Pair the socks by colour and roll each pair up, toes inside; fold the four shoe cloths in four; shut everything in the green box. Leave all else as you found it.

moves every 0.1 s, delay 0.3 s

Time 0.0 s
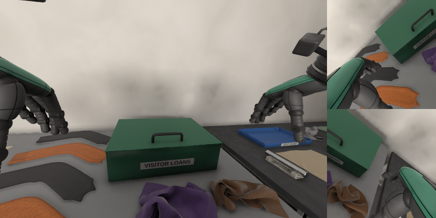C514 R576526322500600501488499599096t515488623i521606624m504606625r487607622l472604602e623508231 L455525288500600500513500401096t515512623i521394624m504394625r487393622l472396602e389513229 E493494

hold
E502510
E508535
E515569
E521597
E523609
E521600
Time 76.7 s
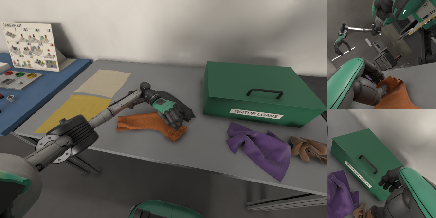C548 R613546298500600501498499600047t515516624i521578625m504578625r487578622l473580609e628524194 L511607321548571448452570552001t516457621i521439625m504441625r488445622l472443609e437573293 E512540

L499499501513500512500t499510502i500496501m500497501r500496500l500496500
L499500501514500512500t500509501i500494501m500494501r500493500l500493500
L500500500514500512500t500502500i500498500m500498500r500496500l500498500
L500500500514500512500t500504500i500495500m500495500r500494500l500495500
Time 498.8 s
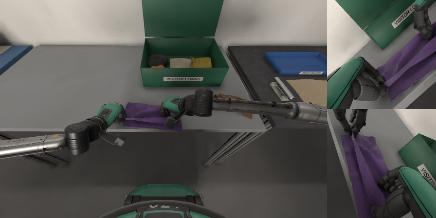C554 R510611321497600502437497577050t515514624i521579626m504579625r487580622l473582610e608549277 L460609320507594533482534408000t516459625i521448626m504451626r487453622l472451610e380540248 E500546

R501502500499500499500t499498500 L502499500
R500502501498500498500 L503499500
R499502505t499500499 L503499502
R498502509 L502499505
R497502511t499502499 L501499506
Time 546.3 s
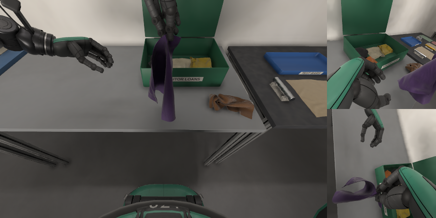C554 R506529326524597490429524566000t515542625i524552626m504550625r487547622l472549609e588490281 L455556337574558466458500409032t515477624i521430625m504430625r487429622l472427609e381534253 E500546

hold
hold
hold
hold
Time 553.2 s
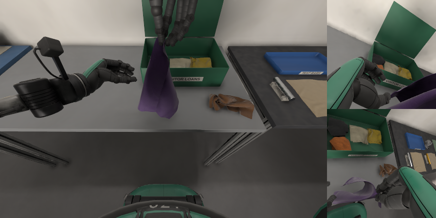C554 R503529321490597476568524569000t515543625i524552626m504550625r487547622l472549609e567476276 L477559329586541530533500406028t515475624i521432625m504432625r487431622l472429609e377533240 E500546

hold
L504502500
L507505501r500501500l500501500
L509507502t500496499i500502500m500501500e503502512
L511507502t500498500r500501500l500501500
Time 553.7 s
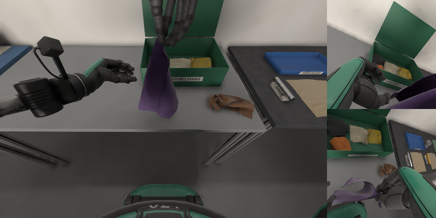C554 R503529321490597476568524569000t515543625i524552626m504550625r487547622l472549609e567476276 L477559329586541530533500406028t515475624i521432625m504432625r487431622l472429609e377533240 E500546

L512507502t500497500
R500499500 L513508502t500500501m500501500r500501500l500501500
L513508503t500497500i500502500m500501500
L513507504t500499500i500501500m500502500r500501500l500502500
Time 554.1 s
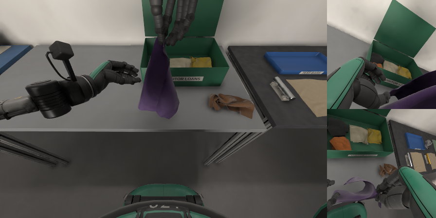C554 R503529321490597476568524569000t515543625i524552626m504550625r487547622l472549609e567476276 L481561329586541531533500406025t515473624i521433625m504432625r487432622l472430609e378534245 E500546

L513507504t500500499m500501500
L512506503t500501500r500502500
L510505503r500501500
L508504502
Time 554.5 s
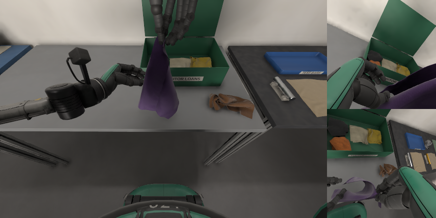C554 R503529321490597476568524569000t515543625i524552626m504550625r487547622l472549609e567476276 L486565331586541531534500406022t515471624i521435625m504434625r487433622l472431609e381538251 E500546

L505502501
hold
hold
hold
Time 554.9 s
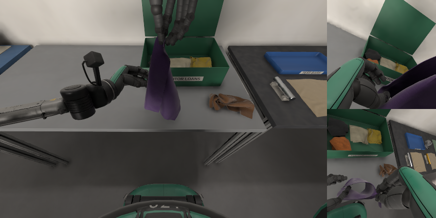C554 R503529321490597476568524569000t515543625i524552626m504550625r487547622l472549609e567476276 L491567332586541531534500406022t515472624i521435625m504434625r487434622l472432609e383541256 E500546

hold
hold
hold
hold
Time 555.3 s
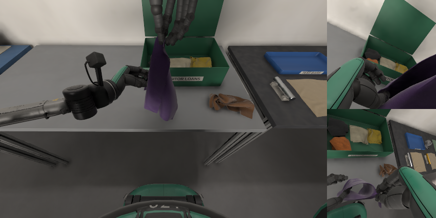C554 R503529321490597476568524569000t515543625i524552626m504550625r487547622l472549609e567476276 L491567332586541531534500406022t515472624i521435625m504434625r487434622l472432609e383541257 E500546

hold
hold
hold
hold
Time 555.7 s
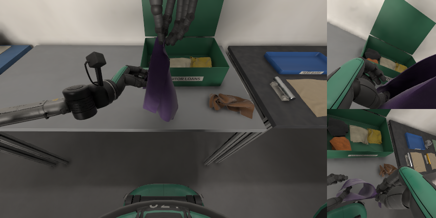C554 R503529321490597476568524569000t515543625i524552626m504550625r487547622l472549609e567476276 L491567332586541531534500406022t515472624i521435625m504434625r487434622l472432609e383541257 E500546

hold
hold
hold
hold
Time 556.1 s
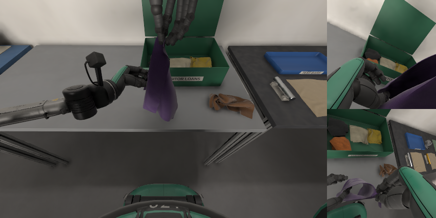C554 R503529321490597476568524569000t515543625i524552626m504550625r487547622l472549609e567476276 L491567332586541531534500406022t515472624i521435625m504434625r487434622l472432609e383541257 E500546

hold
hold
hold
hold
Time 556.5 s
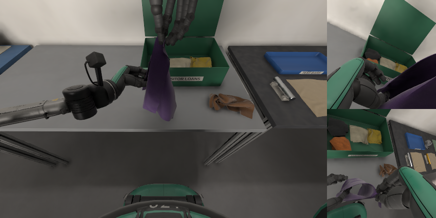C554 R503529321490597476568524569000t515543625i524552626m504550625r487547622l472549609e567476276 L491567332586541531534500406022t515472624i521435625m504434625r487434622l472432609e383541257 E500546

hold
hold
hold
hold
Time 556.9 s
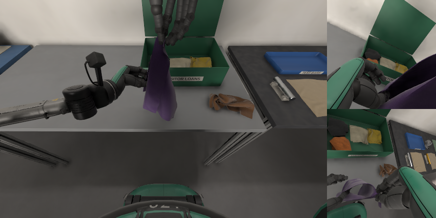C554 R503529321490597476568524569000t515543625i524552626m504550625r487547622l472549609e567476276 L491567332586541531534500406022t515472624i521435625m504434625r487434622l472432609e383541257 E500546

hold
hold
hold
hold
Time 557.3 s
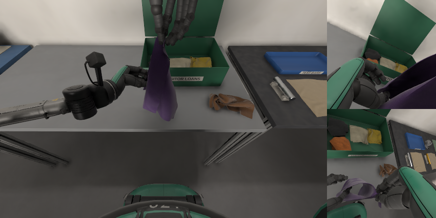C554 R503529321490597476568524569000t515543625i524552626m504550625r487547622l472549609e567476276 L491567332586541531534500406022t515472624i521435625m504434625r487434622l472432609e383541257 E500546

hold
hold
hold
hold
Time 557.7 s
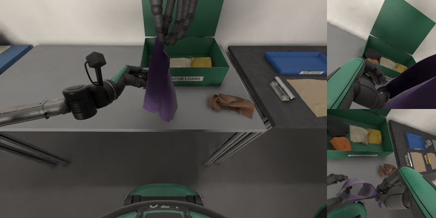C554 R503529321490597476568524569000t515543625i524552626m504550625r487547622l472549609e567476276 L491567332586541531534500406022t515472624i521435625m504434625r487434622l472432609e383541257 E500546

L498500498t500499500m500501500r500502500l500502500
L496500497t500498500i500501500r500505500l500505500
L495500496t501493498i500503499m500502499
L495500496t500496500i500504500m500504500r500502500l501502500
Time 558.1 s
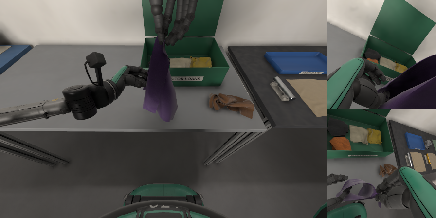C554 R503529321490597476568524569000t515543625i524552626m504550625r487547622l472549609e567476276 L491567332586541531534500406022t515472624i521435625m504434625r487434622l472432609e383541257 E500546

Lt500497499i500501500m500501500r500502500l501502500
Lt500493498i500503499m500502499
Lt500502500i500499500m500499500r500501500l500501500
Lt500499500i500501500m500501500r500502500l500503500
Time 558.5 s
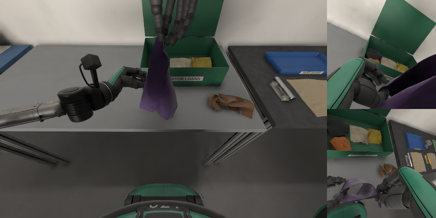C554 R503529321490597476568524569000t515543625i524552626m504550625r487547622l472549609e567476276 L489567331586541531534500406015t516467624i521438625m504437625r487439622l472436609e382540254 E500546

Lt499504502i500499501m500500501r500503500
Lt500499502i500503501m500504501r500506500l500505500
Lt500498501i500503500m500504500r500506500l500505500
Lt500495500i500505500m500505500r500506500l500506500
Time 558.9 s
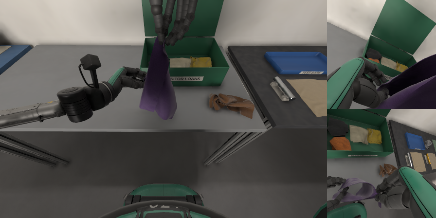C554 R503529321490597476568524569000t515543625i524552626m504550625r487547622l472549609e567476276 L489567331586541531534500406013t515466623i521438625m504438625r487441622l473440609e382540254 E500546

Lt500494500i500506500m500505500r500506500l500506500
Lt500495500m500505500r500506500l500506500
Lt500495500i500506500m500505500l500505500
Lt500494500i500506500m500505500
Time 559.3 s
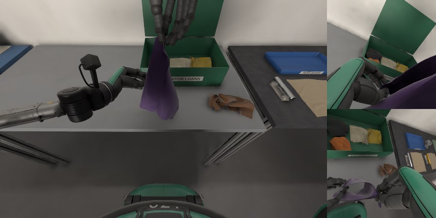C554 R503529321490597476568524569000t515543625i524552626m504550625r487547622l472549609e567476276 L489567331586541531534500406004t515463625i521443626m504443625r487449622l472446610e382540254 E500546

Lt500494500i500507499m500505500
Lt500493499i500507498m500506500
Lt500492497i500507498m500502499
Lt501484495i499511496m501505498
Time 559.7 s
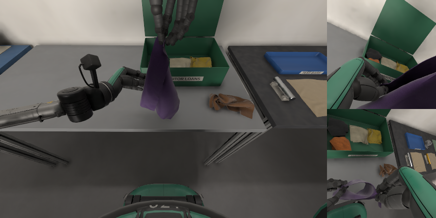C554 R503529321490597476568524569000t515543625i524552626m504550625r487547622l472549609e567476276 L489567331586541531534500406000t515460626i521446627m504448626r487453622l472451610e382540254 E500546

Lt502478493i498514495m501506497
hold
hold
hold
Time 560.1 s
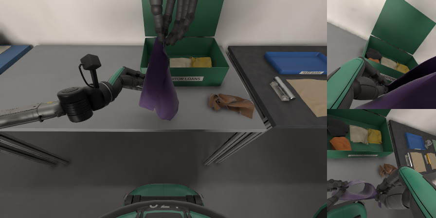C554 R503529321490597476568524569000t515543625i524552626m504550625r487547622l472549609e567476276 L489567331586541531534500406000t515459626i522448626m504450626r487453622l472451610e382540254 E500546

Lt503480493
hold
hold
hold
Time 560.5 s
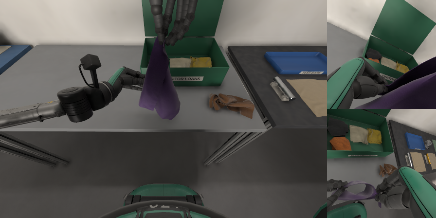C554 R503529321490597476568524569000t515543625i524552626m504550625r487547622l472549609e567476276 L489567331586541531534500406000t514458626i521449626m504450626r487453622l472451610e382540254 E500546

hold
hold
hold
hold
hold
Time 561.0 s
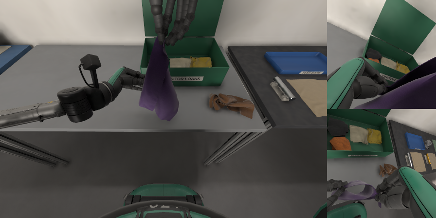C554 R503529321490597476568524569000t515543625i524552626m504550625r487547622l472549609e567476276 L489567331586541531534500406000t513459626i521449626m504450626r487453622l472451610e382540254 E500546

L499499499
R500500499500498500500 L496498500499501502500
R500499498501496500500e502496497 L494496500498503505500
R501499498502495500500 L491494500498503507500
R501499497503494500500 L490493499498503507500
R501500497503493500500 L490492498498504508500
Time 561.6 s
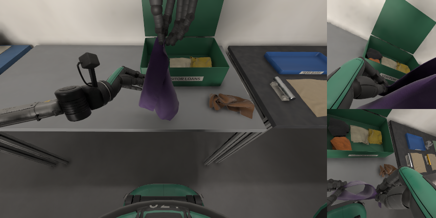C554 R503529321491597476566524571000t515543625i524552626m504550625r487547622l472549609e567476276 L488567331585543529532500405000t513459626i521449626m504450626r487453622l472451610e382539253 E500546

R502499497503492500500 L489490499498504509500
R501499497503491500500 L489490499497505510500
R501500497503491500500 L488489498497505511500
R502500497503491500500 L488487497498505511500
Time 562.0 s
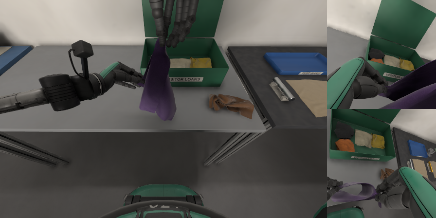C554 R504529320493598479558521579000t515543625i524552626m504550625r487547622l472549609e571475275 L483565330581555522527500404000t513458626i521449626m504450626r487453622l472451610e380533250 E500546

R502499497503490500500 L488486496498505511500
R501499496503490501500 L488485495498505512500
R501500496504490501500 L488485495498506512500
R502503496504490501500 L489487495498506513500
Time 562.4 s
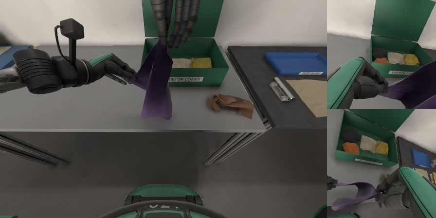C554 R504529320496598483548517586000t515543625i524552626m504550625r487547622l472549609e574475274 L478561329573566515520500402000t513459626i521449626m504450626r487453622l472451610e379530248 E500546

R502505496503489501500e512501495 L490489494498506513500
R502507496503489501500 L490490493498506513500
R502508497503489501500 L490490493499506512500
R502509496503490502500 L491490493500506512500
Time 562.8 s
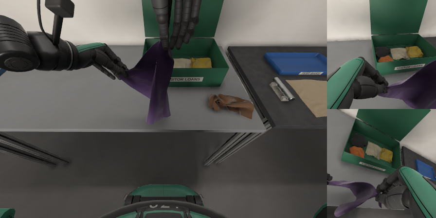C554 R505530318497599487534513593000t515543625i524552626m503551625r487547622l472549609e579475273 L473555326561579507512500401000t513459626i521449626m504450626r487453622l472451610e378527247 E500546

R502510496503490502500 L492491492500505513500
R502510496504490502500 L494491492500505513500
R502510497503490502500 L495492492500506512500
R502510497503490502500 L495492492500505511500
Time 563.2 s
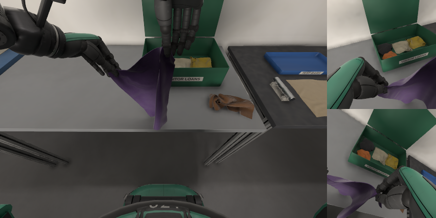C554 R506534317496600492516509598000t514543625i524552626m503551625r487547622l472549609e586477271 L468551322543590501502500400000t513459626i521449626m504450626r487453622l472451610e379524248 E500546

R502510497503490502500 L495493492500505511500
R502510497502491501500 L496493492500505511500
R502510497502492501500 L498493492501505510500
R501509497502493502500 L498493493501504509500
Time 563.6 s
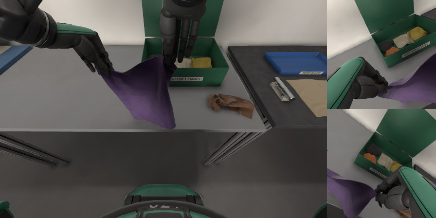C554 R506538316495600496503505600000t514543625i524552626m503551625r487547622l472549609e591480271 L465549319529596499496500400000t513459626i521449626m504450626r487453622l472451610e379523249 E500546

R501508497502493502500e509505497 L498494494501503508500e502492504
R501507498502493502500e508504497 L499495494501503507500
R501506498501494501500 L500496495501503506500
L500498497
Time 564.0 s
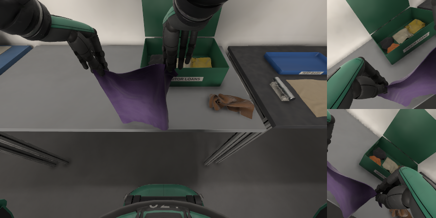C554 R507543314493600498490501599000t514543625i524552626m503551625r487547622l472549609e596484270 L463546315514599499489500401000t513459626i521450626m504451626r487453622l472451610e381520252 E500546

L500499499
hold
hold
hold
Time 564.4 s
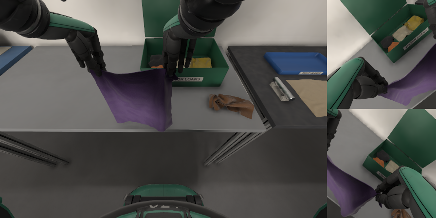C554 R507545314492600499484500599000t514543625i524552626m503551625r487547622l472549609e598485270 L463545314508600499486500401000t513459626i521450626m504451626r487453622l472451610e381518253 E500546

hold
hold
hold
hold
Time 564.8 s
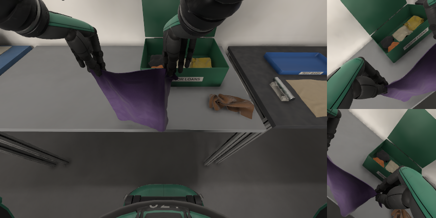C554 R507545314492600499485500599000t514543625i524552626m503551625r487547622l472549609e598485270 L463545314508600499486500401000t513459626i521450626m504451626r487453622l472451610e381518253 E500546

hold
hold
hold
hold
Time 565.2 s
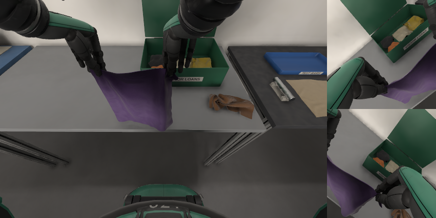C554 R507545314492600499485500599000t514543625i524552626m503551625r487547622l472549609e598485270 L463545314508600499486500401000t513459626i521450626m504451626r487453622l472451610e381518253 E500546

hold
hold
hold
hold
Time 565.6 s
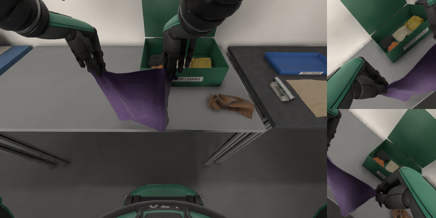C554 R507545314492600499485500599000t514543625i524552626m503551625r487547622l472549609e598485270 L463545314508600499486500401000t513459626i521450626m504451626r487453622l472451610e381518253 E500546

hold
hold
hold
hold
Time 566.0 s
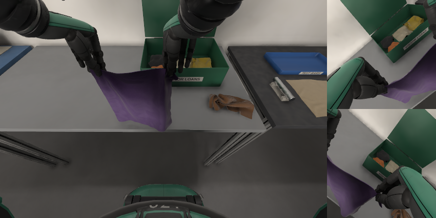C554 R507545314492600499485500599000t514543625i524552626m503551625r487547622l472549609e598485270 L463545314508600499486500401000t513459626i521450626m504451626r487453622l472451610e381518253 E500546

hold
hold
hold
hold
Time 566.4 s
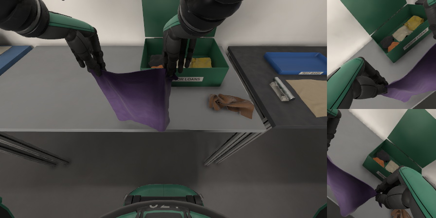C554 R507545314492600499485500599000t514543625i524552626m503551625r487547622l472549609e598485270 L463545314508600499486500401000t513459626i521450626m504451626r487453622l472451610e381518253 E500546

hold
hold
hold
hold
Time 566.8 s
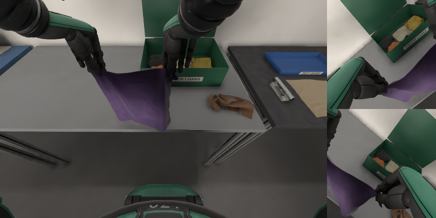C554 R507545314492600499485500599000t514543625i524552626m503551625r487547622l472549609e598485270 L463545314508600499486500401000t513459626i521450626m504451626r487453622l472451610e381518253 E500546

hold
hold
hold
hold
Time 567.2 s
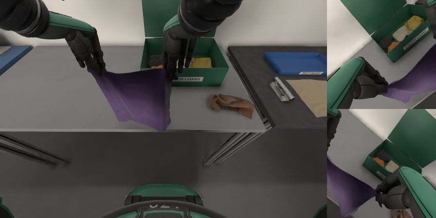C554 R507545314492600499485500599000t514543625i524552626m503551625r487547622l472549609e598485270 L463545314508600499486500401000t513459626i521450626m504451626r487453622l472451610e381518253 E500546

R500500500503501498500 L500500500
R500500500505501496500 L500500500499500500500
R500500499507502494500 L499500501
R500500499508502493500
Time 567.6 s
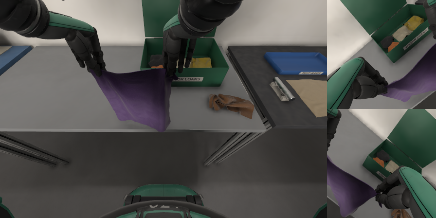C554 R507545314493600500485499599000t514543625i524552626m503551625r487547622l472549609e598485270 L463545314508600499486500401000t513459626i521450626m504451626r487453622l472451610e381518253 E500546

R499500499508502492500 L499500501
R499500500509503492500 L499500501
R499500500509503491500 L498500501499500499500
R500501499509503491500 L499500501
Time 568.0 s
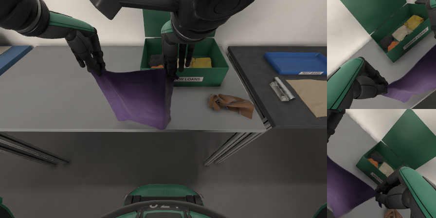C554 R508545314502600510487491599000t514543625i524552626m503551625r487547622l472549609e594482270 L463545314508600498486499401000t513459626i521450626m504451626r487453622l472451610e381518253 E500546

R500501499509503492500 L499500501
R500501500508502492500e479489498 L499500501
R500501500507502493500
R499500500506502495500 L500500501499500500500
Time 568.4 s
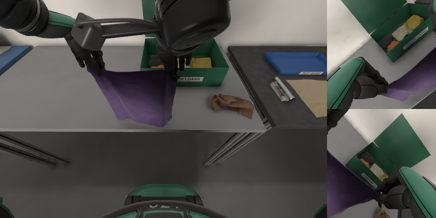C554 R508545315515596523489479597000t514543625i524552626m503551625r487547622l472549609e586477271 L462545315509600497486498401000t513459626i521450626m504451626r487453622l472451610e381519252 E500546

R500500500503501497500
L500500500
hold
hold
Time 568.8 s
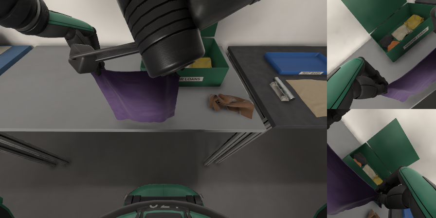C554 R508545315524592531490470595000t514543625i524552626m503551625r487547622l472549609e578473270 L462545315509599496486498401000t513459626i521450626m504451626r487453622l472451610e381519253 E500546

hold
hold
hold
hold
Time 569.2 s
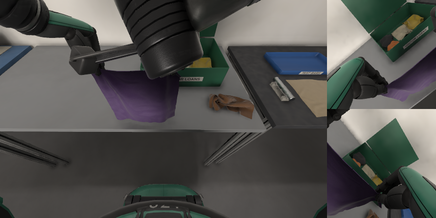C554 R508545315525592531490470595000t514543625i524552626m503551625r487547622l472549609e577473270 L462545315509599496486498401000t513459626i521450626m504451626r487453622l472451610e381519253 E500546

hold
hold
hold
hold
hold
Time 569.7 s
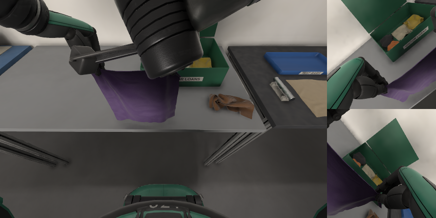C554 R508545315525592531490470595000t514543625i524552626m503551625r487547622l472549609e577473270 L462545315509599496486498401000t513459626i521450626m504451626r487453622l472451610e381519253 E500546

R500506497 L500506501
R500511496 L500511502
R500513501 L500513505
R500511508 L500511509
R500508515 L500508515
R500507519e497504505 L500507519
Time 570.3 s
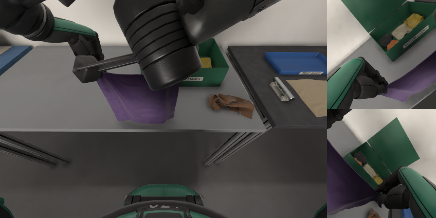C554 R508548314525592531490470595000t514543625i524552626m503551625r487547622l472549609e576473271 L462548316509599496486498401000t513459626i521450626m504451626r487453622l472451610e381520253 E500546

R500506523e497504506 L500507522
R500507525e498506508 L500508524
R500509526e497508510 L500510526
R500513527e496510511 L500513527
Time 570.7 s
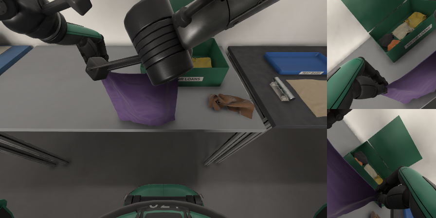C554 R508552321525592531490471595000t514543625i524552626m503551625r487547622l472549609e575475274 L462552323509599496486497401000t513459626i521450626m504451626r487453622l472451610e382520255 E500546

R500515528e495511512 L499514528501500500500
R500517528e494512512 L499517528
R500520527 L500520527
R501523527 L500523527
